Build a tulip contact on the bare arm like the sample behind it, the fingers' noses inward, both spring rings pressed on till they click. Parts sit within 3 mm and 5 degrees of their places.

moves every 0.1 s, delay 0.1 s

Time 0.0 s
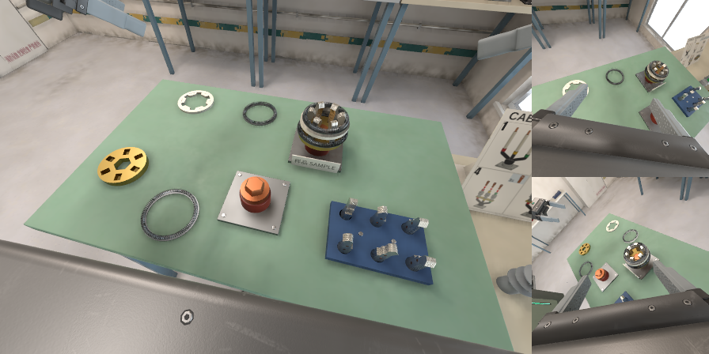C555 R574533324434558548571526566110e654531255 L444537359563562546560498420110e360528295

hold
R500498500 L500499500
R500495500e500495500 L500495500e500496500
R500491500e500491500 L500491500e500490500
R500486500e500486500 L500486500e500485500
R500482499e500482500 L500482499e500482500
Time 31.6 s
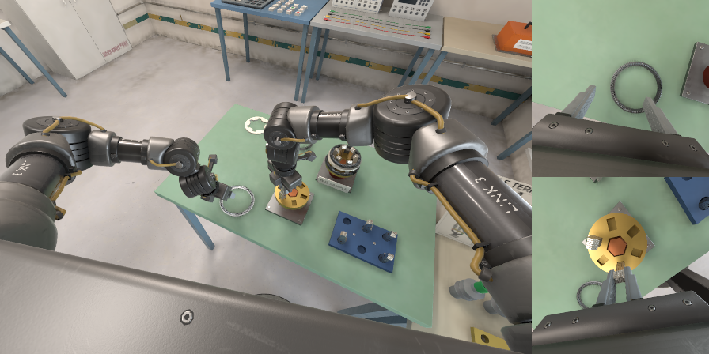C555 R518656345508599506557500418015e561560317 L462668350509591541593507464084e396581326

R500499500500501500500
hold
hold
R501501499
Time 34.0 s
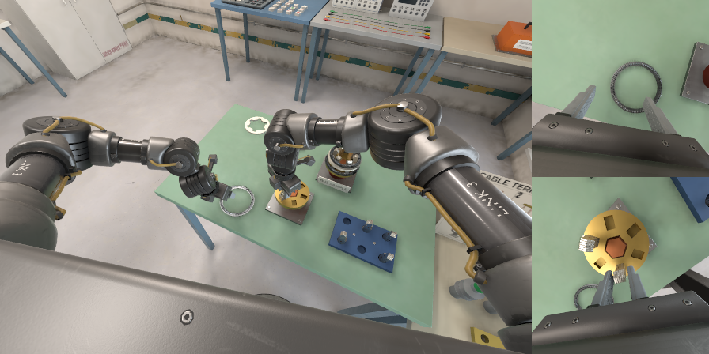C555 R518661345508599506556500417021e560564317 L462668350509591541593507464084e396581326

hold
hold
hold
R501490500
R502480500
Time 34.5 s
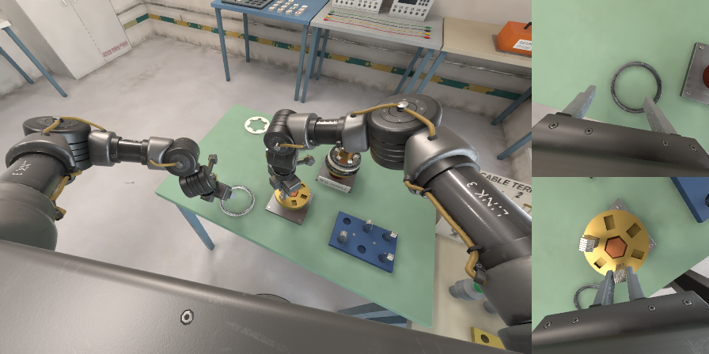C555 R518661345508599505556500417021e560564317 L462668350509591541593507464084e396581326

R505475498501499500500
R512477493501498499500
R526482484501495498500e526474502
R540488476502493497505e538474500
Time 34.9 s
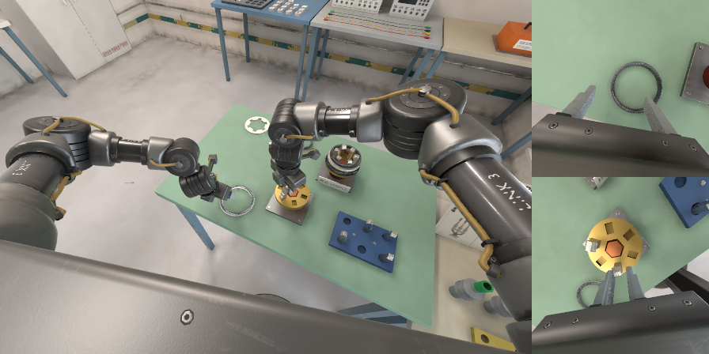C555 R521652343509599507558501419021e565558318 L462668350509591541593507464084e396581326

R549494470502491497500
R552497468502491497509
R552499469503491497500
R552501469503491496503
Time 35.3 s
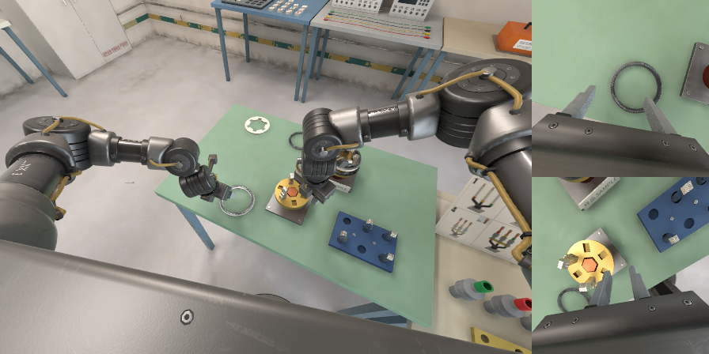C555 R541649332512599512568501426030e581550317 L462668350509591541593507464084e396581326

R551503469503491496500e541497489
R550505470503491496503e539499487
R550506470503491497500e541502483
R551507469503490497503e545506481
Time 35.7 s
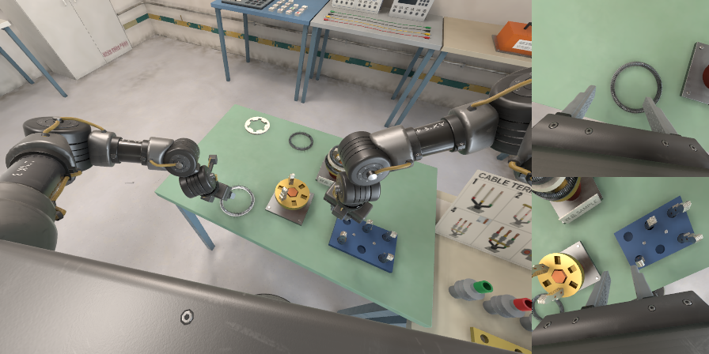C555 R562651319515597519577501436036e599550313 L462669350509591541593507464084e396582326

R550509469503491497500e545511477
R549511470503491497500e546512473
R548514471504491497500
R547516471504491498500e558524451
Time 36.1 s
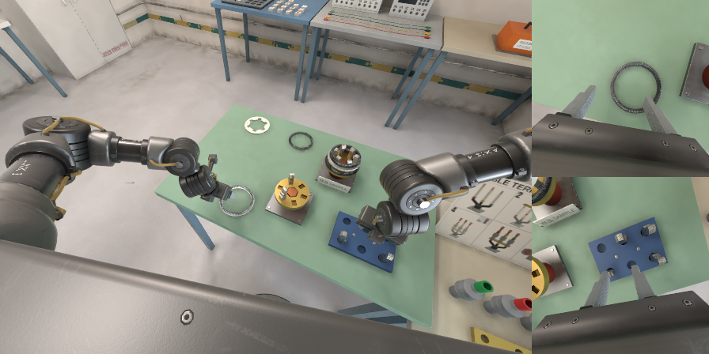C555 R582655307516596525585500447039e618553303 L462668350509591541593507464084e396581326

R542520474503492498500e561534439
R537524478503494498500e556540430
R525523486502496499500e535532443
R512519493501498499500e519521467
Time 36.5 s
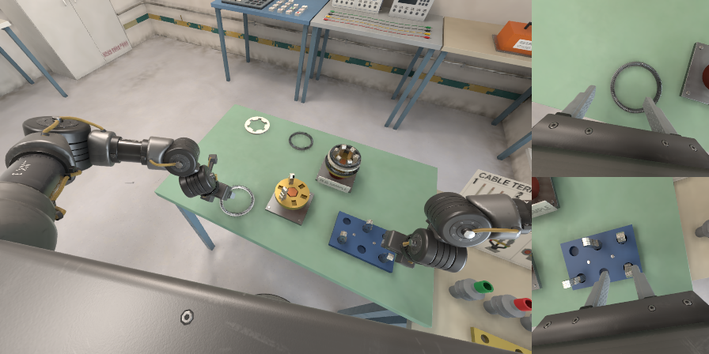C555 R598663297515594531589500455039e641566281 L461668350509591541593507464084e396581326

R502511499e507509488
L498501501500500500500
hold
hold
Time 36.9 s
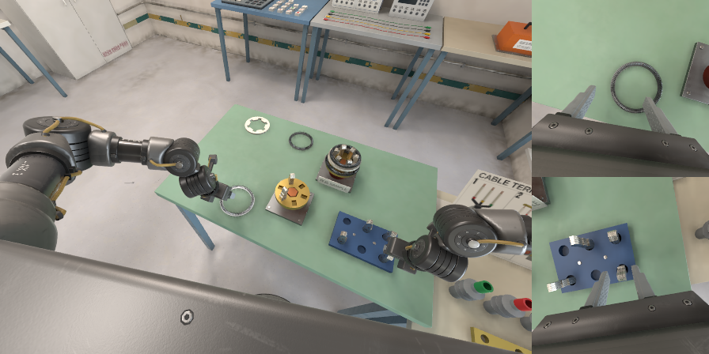C555 R600667296516594532590500457039e646571272 L462668350509591541593507464084e397581326

hold
hold
R499506500501499500497
R499512500501499500493
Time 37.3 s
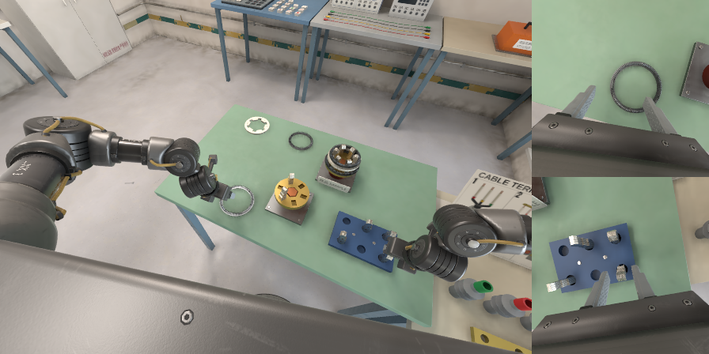C555 R600667296515594532590500457039e645571272 L461668350509591541593507464084e396581326

R499517499
R500517499500499500496
R500516499
R501513500
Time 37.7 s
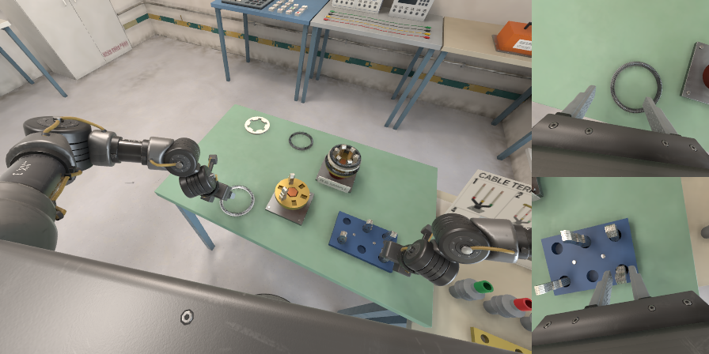C555 R600674296515593532591500458030e646576269 L462668350509591541593507464084e396581326

R500507500
hold
hold
R500500500501501501470
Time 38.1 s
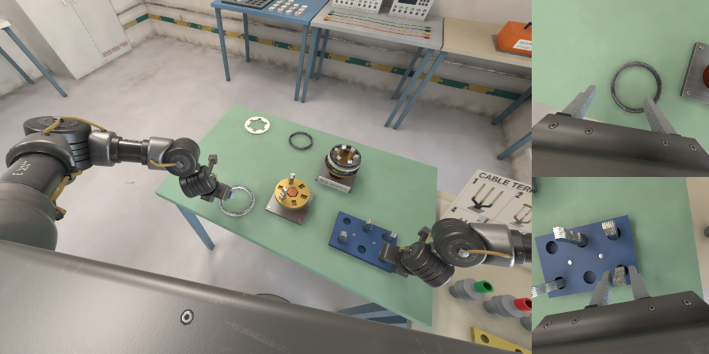C555 R600677296515593532591500458030e646578267 L462668350509591541593507464084e396581326

R500500500 L500500500
R500500499500500500500
hold
hold
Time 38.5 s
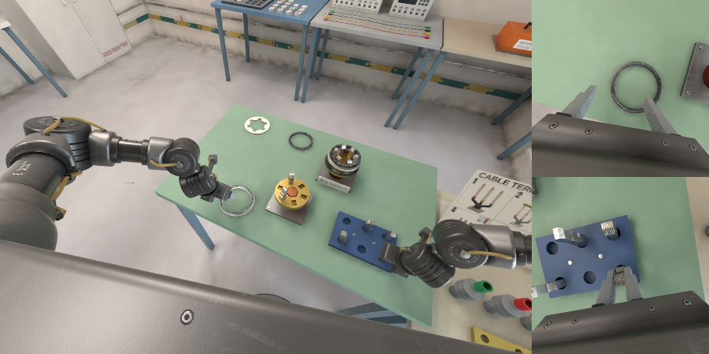C555 R600677296515593533591501458016e647578267 L462668350509591541593507464084e396581326

hold
hold
hold
R500490500
R498479502
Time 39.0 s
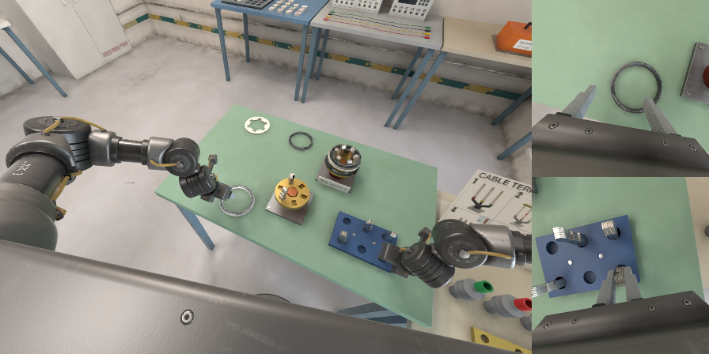C555 R600677296515593533591500458015e646578267 L462668350509591541593507464084e396581326

R490469509500502500500e488481531
R481465517500504500500e472476552
R473467527500507499500
R467472533500508499500e445471569
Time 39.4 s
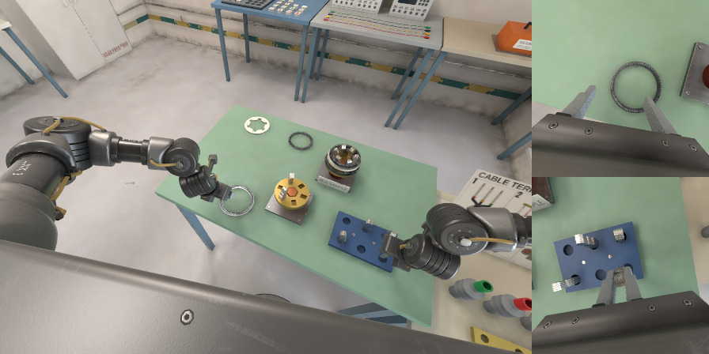C555 R596666299515593533590502456015e642571278 L461668350509591541593508464084e396581326

R464478536500509499500e440469563
R463481537500509499500e439467553
R463485536500509500500e442469541
R461486537500509500500
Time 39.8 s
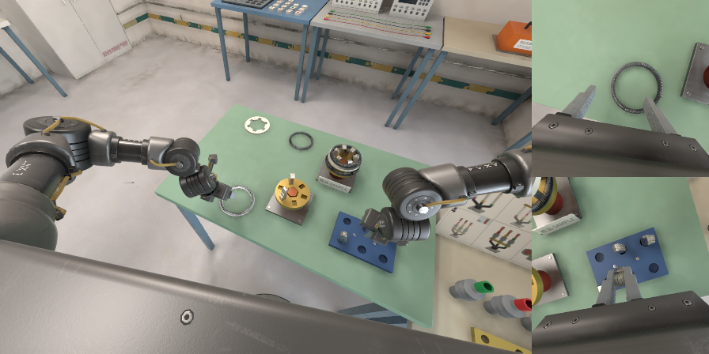C555 R581656314520593530583500444015e614556305 L462668350509591541593507464084e396581326

R461489537500510500500e448481525
R461490537500509500500e450482522
R461492537500509500500e452487517
R461493537500509500500e455495514
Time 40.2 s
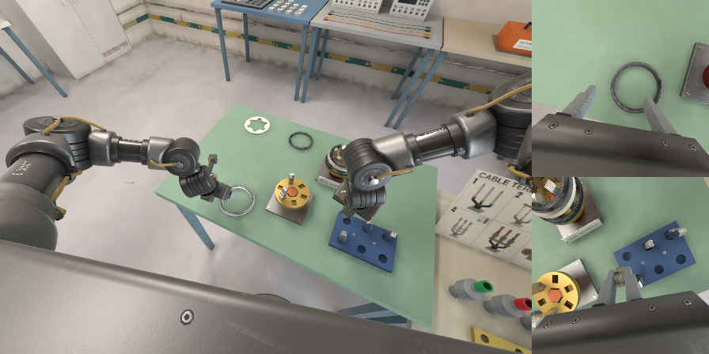C555 R567652328523593527576500434015e598550313 L462668350509591541593507464084e396581326

R461494538501509500500e457501510
R461496537501509500500e455503508
R461499536501509500500e453505505
R462502535501509500500
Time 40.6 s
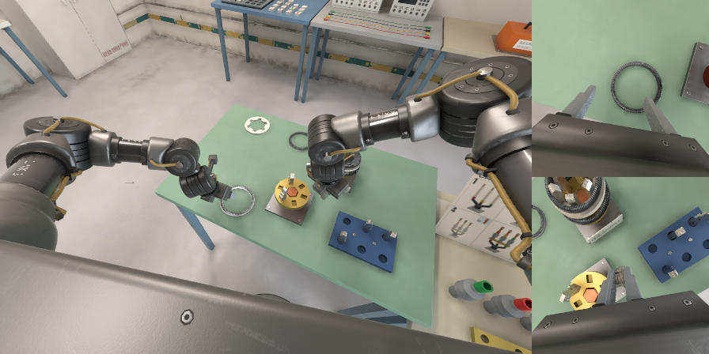C555 R551650343527593524566500425015e579550317 L462668350509591541593507464084e396581326

R468506530501507500500
R475509524501506500500
R486512515
R495513506
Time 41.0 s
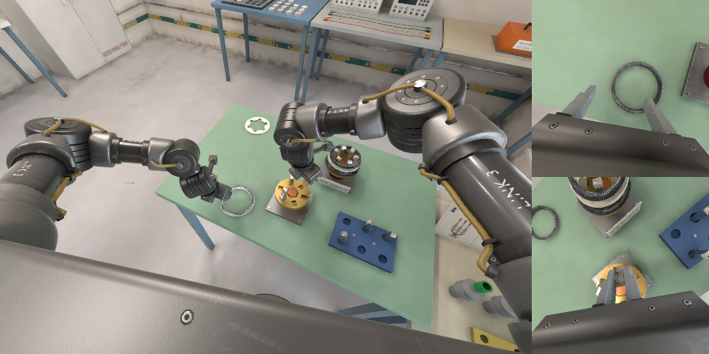C555 R537653355530593521558500418015e562555318 L462669350509591541593507464084e397582326

R500509501500500500500
hold
hold
hold
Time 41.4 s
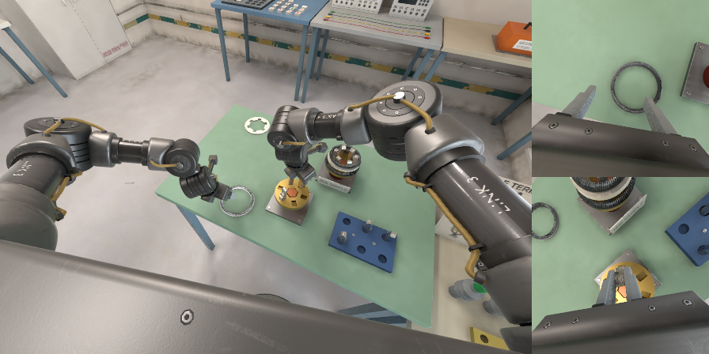C555 R535657357530593521557500418015e558559317 L461669350509591541593507464084e396582326

R500500500
R501502500
R501504499500500501500
R501504499
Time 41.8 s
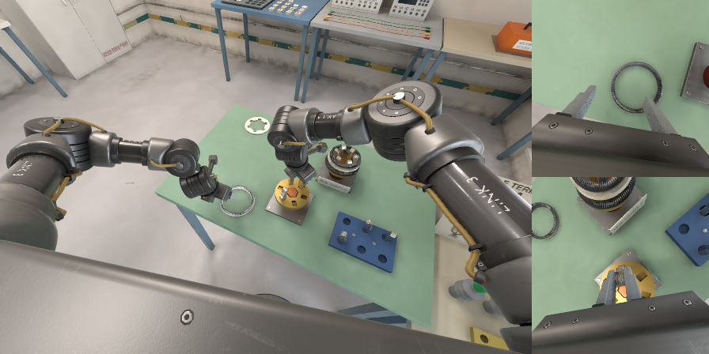C555 R536657357530593521557500418015e558559317 L462669350509591541593507464084e396582326

R500504499
R500505500
R500505500
R500505500
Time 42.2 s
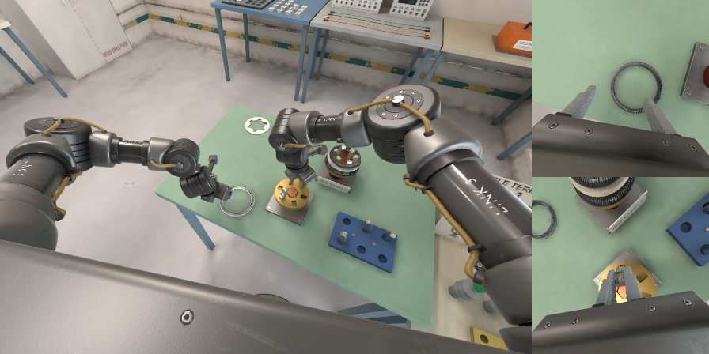C555 R536659357529593521557501418015e558561317 L462669350509591541593507464084e396582326

R500504500
R500504500
R500504499
R500503499
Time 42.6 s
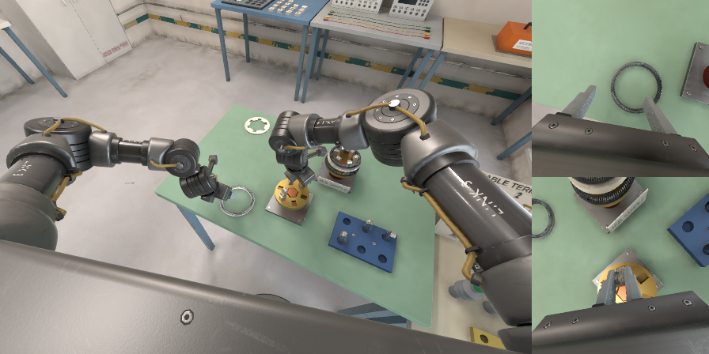C555 R536661357529593521557501418015e558562317 L462669350509591541593507464084e396582326

hold
hold
R500501500500500500510
R500501500500500500506
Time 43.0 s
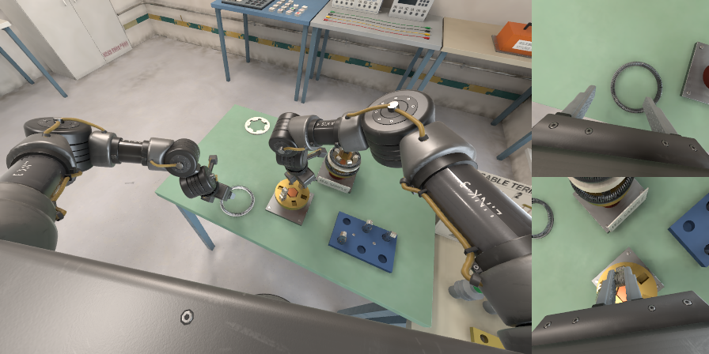C555 R536662357529593521557501418015e558563317 L462669350509591541593507464084e396582326

hold
hold
hold
hold
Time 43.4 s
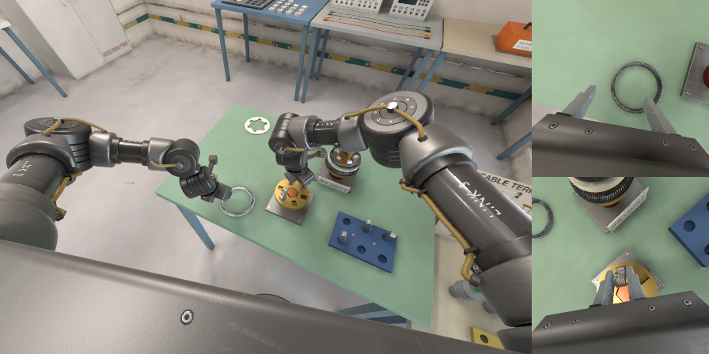C555 R536662357529593521557501418021e558563317 L462669350509591541593507464084e396582326

hold
hold
hold
hold
R500490500
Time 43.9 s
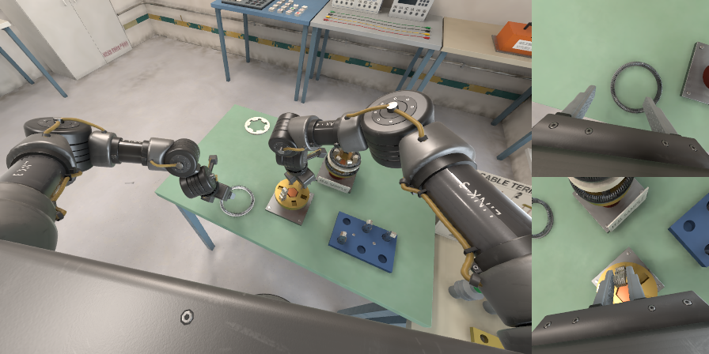C555 R536662357529593521557501418021e558563317 L462669350509591541593507464084e396582326

R500481499
R503475498500499500500
R509477495500498500500
R521482488500496500500
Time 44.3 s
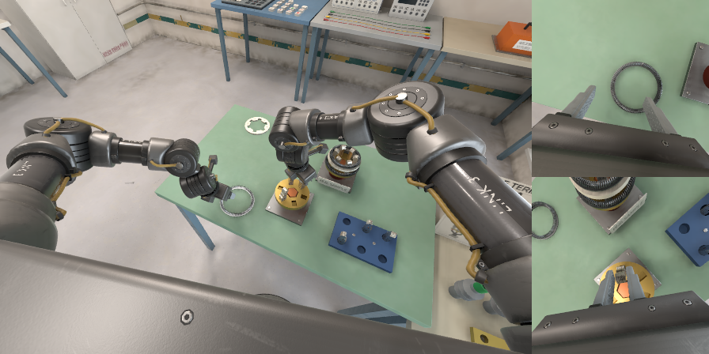C555 R536656357529593521557501418021e560558318 L462669350509591541593507464084e396582326

R535487480499494500505e543480501
R544492475500492500500
R547496472500491500508
R547500471500490499500
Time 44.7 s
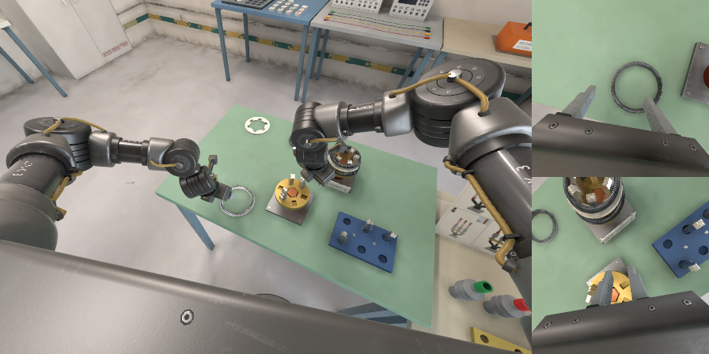C555 R548650350527593524564501423026e576550318 L462669350509591541593507464084e396582326

R546501472500490499503
R546503472500490500500
R546504472500491500503e551497482
R547506472500491500500e549497480
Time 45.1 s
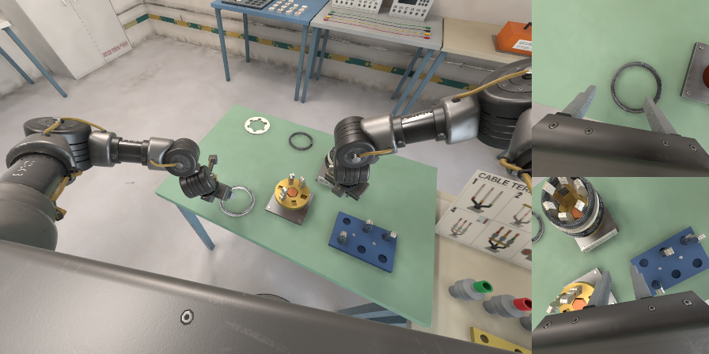C555 R567650339524593528574501433033e598548313 L462668350509591541593507464084e396582326

R546508472499491500504e553504475
R546509473500491500500e561517463
R545512473500491499500e562525457
R545515473500491499500
